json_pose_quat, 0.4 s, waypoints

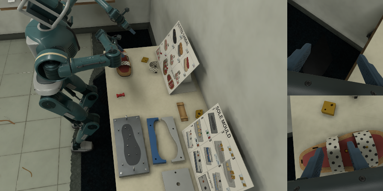R 423 111 99, 60 -1 -80, 0 -100 1, 48. L 510 345 117, 53 24 -81, 39 -92 -1, 94. Base. Camera 346 -1122 1251, 11 59 -80, 99 -16 2
{"right": {"position": [0.423, 0.111, 0.099], "rotation": [0.003, 0.948, 0.000, 0.318], "gripper": 0.048}, "left": {"position": [0.510, 0.345, 0.117], "rotation": [0.066, -0.933, -0.189, -0.298], "gripper": 0.094}, "base": [0.000, 0.000, 0.000]}

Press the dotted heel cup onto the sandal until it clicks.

{"right": {"position": [0.435, -0.015, 0.193], "rotation": [-0.004, 0.949, 0.033, 0.314]}, "left": {"position": [0.564, 0.200, 0.128], "rotation": [0.032, -0.949, -0.082, -0.302], "gripper": 0.086}}
